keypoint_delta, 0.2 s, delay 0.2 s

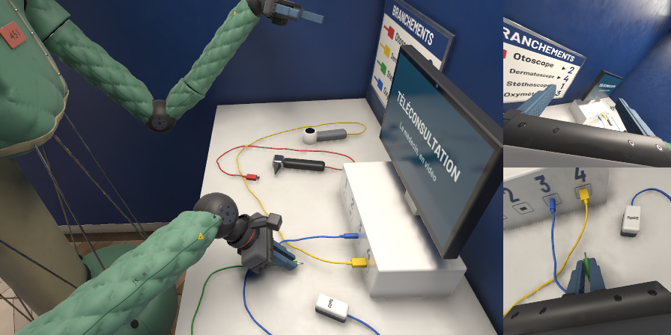R 47 611 416, 68 73 -1, -2 0 -100, 10. L 143 256 961, 69 7 -72, -66 -33 -67, 110. Camera 635, -4 63 77, 100 6 0

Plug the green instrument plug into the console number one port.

R508445541499499491500499511 L499499501500501500500501500
